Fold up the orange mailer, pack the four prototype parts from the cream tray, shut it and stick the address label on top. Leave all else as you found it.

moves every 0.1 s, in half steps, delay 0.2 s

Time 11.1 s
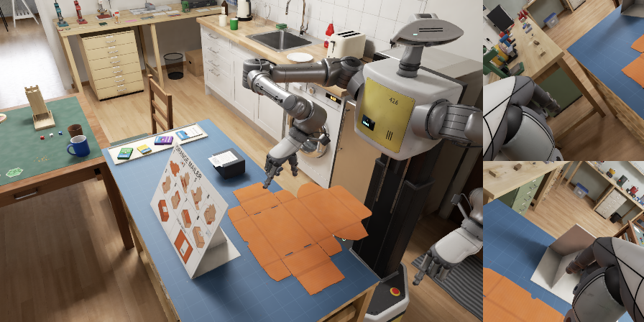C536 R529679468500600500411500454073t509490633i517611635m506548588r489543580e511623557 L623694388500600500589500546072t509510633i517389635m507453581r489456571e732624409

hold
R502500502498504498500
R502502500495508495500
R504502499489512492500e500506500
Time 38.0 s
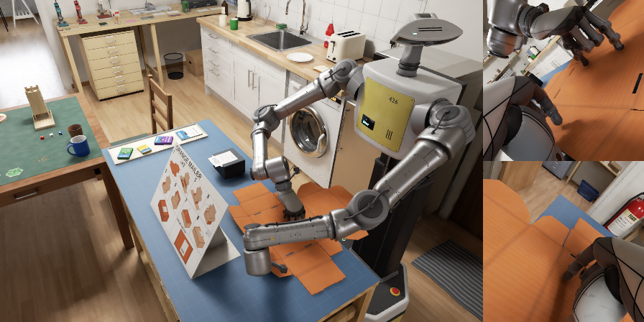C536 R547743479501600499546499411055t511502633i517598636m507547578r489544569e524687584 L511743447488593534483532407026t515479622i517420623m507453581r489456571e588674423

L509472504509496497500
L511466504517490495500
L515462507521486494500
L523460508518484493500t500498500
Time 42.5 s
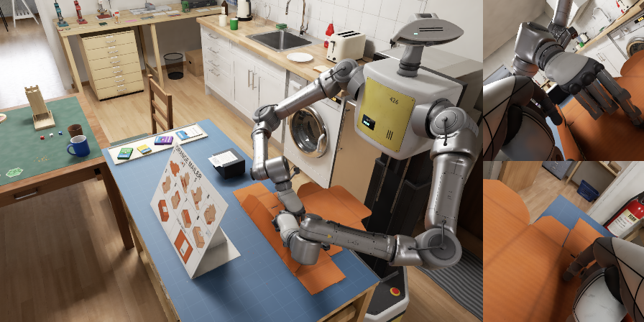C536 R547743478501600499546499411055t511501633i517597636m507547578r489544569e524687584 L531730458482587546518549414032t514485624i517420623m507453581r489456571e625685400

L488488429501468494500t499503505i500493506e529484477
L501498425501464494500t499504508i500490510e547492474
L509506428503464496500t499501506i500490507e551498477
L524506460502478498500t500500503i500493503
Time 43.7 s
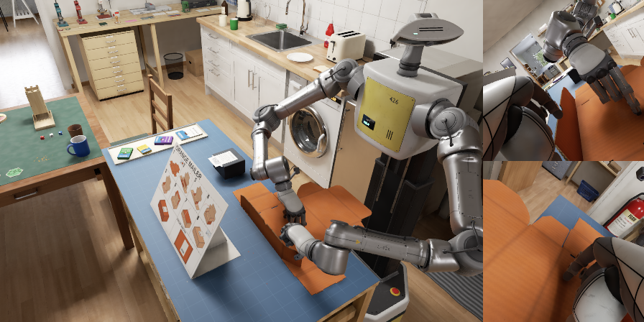C536 R547743478501600499546499411055t511501633i517597636m507547578r489544569e524687584 L539726441476589538547545424054t511498634i516401635m507453581r489456571e644678390

L483498558498496498500t500498500e473498505
L468496551498496500500t501497500
L456496543498496500500
L450500532496496497500t501496500
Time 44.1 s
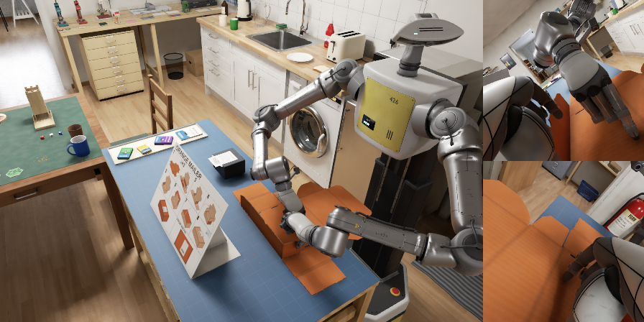C536 R547743478501600499546499411055t511501633i517597636m507547578r489544569e524687584 L539726454477590536549543424056t510500634i516401635m507453581r489456571e642676389

L445504523496496497500
L447506511498496500500
L455506502498496500500
L464506498
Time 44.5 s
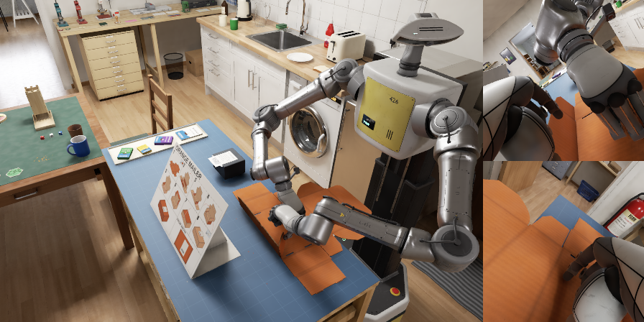C536 R547743478501600499546499411055t511501633i517597636m507547578r489544569e524687584 L528726461477592533552540425053t511497633i516401635m507453581r489456571e631677393

L472504495
L485502495500498502500
Lt500499501
hold
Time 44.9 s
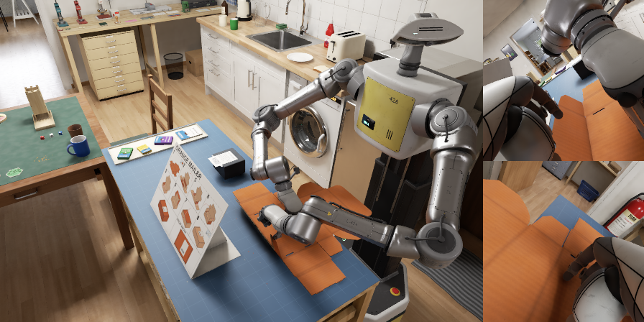C536 R547743478501600499546499411055t511501633i517597636m507547578r489544569e524687584 L520727461477592532554539425053t511496633i516401635m507453581r489456571e624678396

hold
L526474515t500501500
R494528509 L552448528t500500499i500503500
R482502529 L559436511500500498500t501497500i500507498
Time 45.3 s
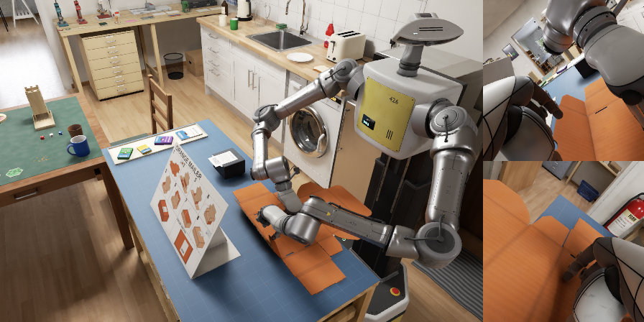C536 R547743478501600499546499411055t511501633i517597636m507547578r489544569e524687584 L520727461477592532554539426052t511496634i516401635m507453581r489456571e624678396

R467476547502500502500 L558438484499500494500t502493497i500509494e539450464
R445466533i500498500 L567470469500502490500t502491493i500510491
R431476510t500499500m500500502r500499502 L582506462501502486500t502490490i500509491
R450504497 L591526456499502484500t502491491i500504495
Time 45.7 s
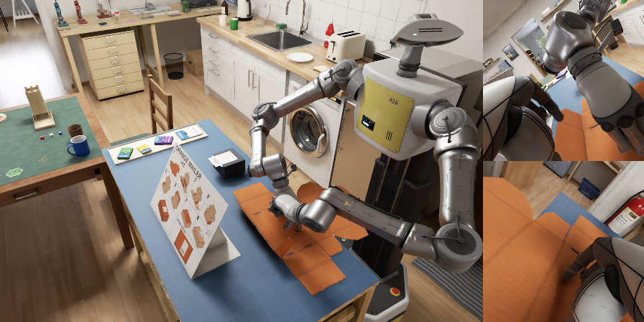C536 R543741483500600500546500411053t511504634i516598636m507547578r489544570e523685589 L531715462478593531555538426045t512493634i516409633m507453581r489456571e633670389

R480528496i500501500 L592530454499504484500t501496496i500504498
R498540500 L592534462499506484500t500498498
R502538500 L592540472497510483500
R501530504 L590546486497514485500t500499499
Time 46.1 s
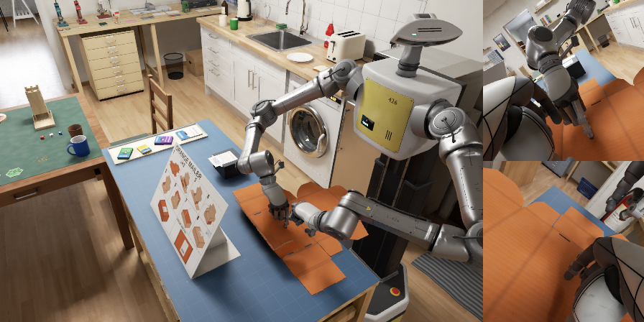C536 R532741484500600500546500411053t511503634i516598636m507547580r489543571e523683589 L550718452488595530558531425029t514481623i516417624m507453581r489456571e648664384

L588552496497518485500t500500501i500501499e531496497
Ri500503500 L585556501497522485500t500497501i501505498m500500499r500500499
Rt500501501 L579552504496522487500t500499500i500500499r500500501
L548532503497514491500t500499499i500501500r500500501
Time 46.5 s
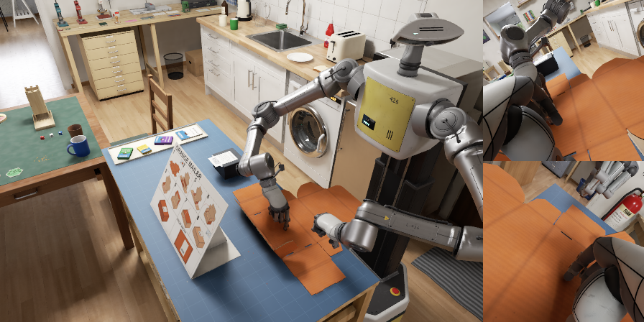C536 R532743484500600499547499412054t511502633i516597636m507547580r489543571e524685589 L571728449500596528553524419028t514481622i517420624m507453581r489456571e659662382

L516510501t500499499i499497501
Ri501504500 Lm500500501
Ri501505499 L498500502
R499530506t500502500
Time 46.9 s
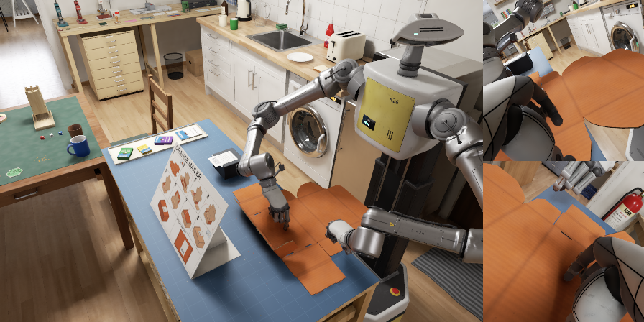C536 R532743483500600499547499411054t511502634i516597636m507547580r489543571e523685589 L582735449509596526546520413026t515479622i517421623m507453580r489456572e662663382

R499530506502498500500
Ri500505500
hold
Ri501505500 L498500502
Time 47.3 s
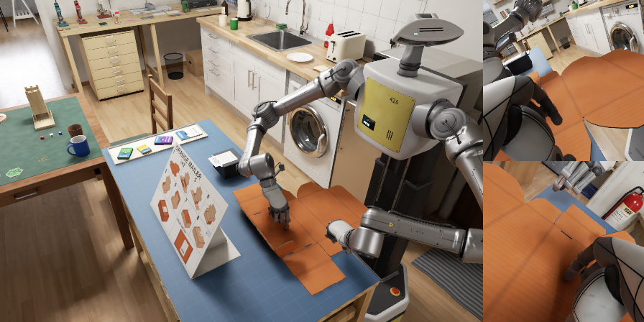C536 R532743484500600499547500411054t511503634i516598635m507547580r489543571e523685589 L582735449509596526546519413026t515479622i517419623m507453581r489456572e662663382

hold
Rt500501501
Ri501506500
L500508502
L497524506
L495536507
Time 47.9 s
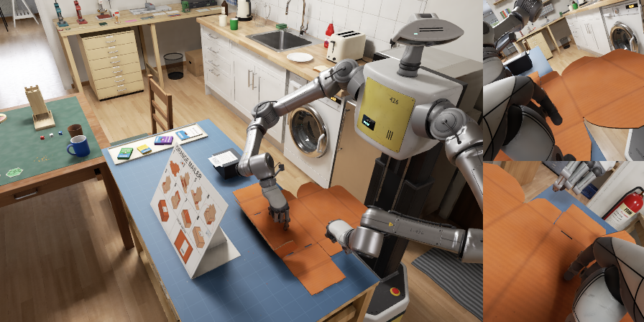C536 R532743484500600500546500411053t511503634i516598635m507547580r489543571e523685589 L582735449509596526546519413026t515479622i517419623m507453581r489456572e662663382

L495540505
L497536506
L497526506
L495514505
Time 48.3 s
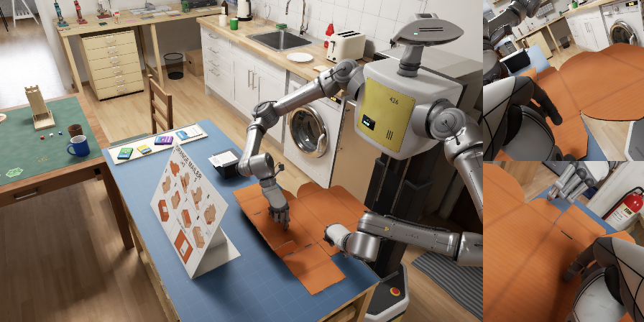C536 R532743484500600499546500411053t511503634i516598636m507547580r489543571e523685589 L581742450509596526546519413026t515479622i517419623m507453581r489456572e661668384

Rt500500499i501507499 L494506509
L494502513
L491502515
Ri501507499 L492498513
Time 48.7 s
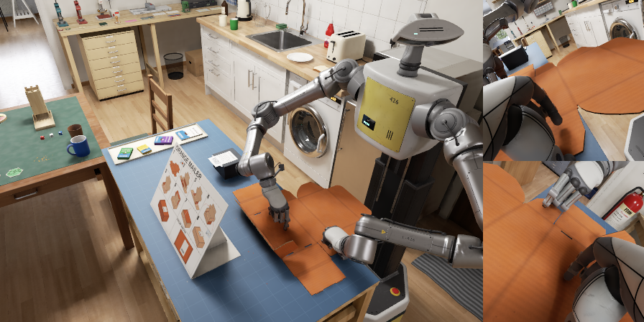C536 R532743484500600499547500411053t511503634i516598636m507547580r489543571e523685589 L581745452509596526546519413026t515479622i517419623m507453581r489456572e659670385

Rt500500501 L494494509
L495486505504500503500t501494501
Rt500500501i501508500 L495476503507500505500t501492500
L495468505513500508500t502490499
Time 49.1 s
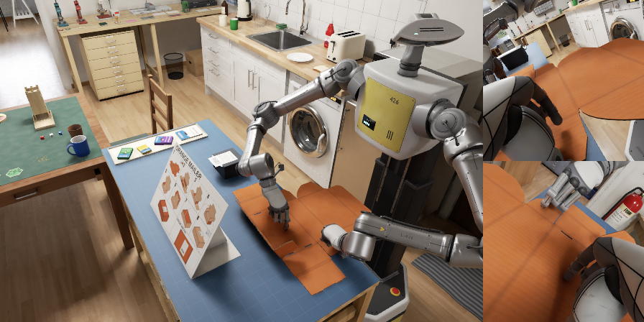C536 R532743484500600499547499411054t511503633i516598635m507547580r489543571e523685589 L580744453509596526546519413032t514485622i517419623m507453581r489456572e658671385

L494464509518500511500t502489499e514494499
Ri501509499 L491460515522500514500t502488498
L488460522526500515500t502486498
Ri501510498 L482464533522500514500t503484498
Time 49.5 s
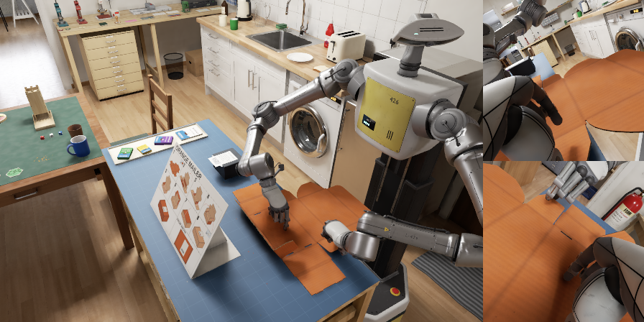C536 R532743484500600499547499411053t511503634i516598636m507547580r489543571e524685589 L579738454504594533545528415033t514486623i517419623m507453581r489456572e662669384

L475472546511500508500t503483498
L469488557502500502500t503484499
Ri500499500 L470498555498500502500t500502501
Ri500497500 L472508552494500501500t499508502e457510504
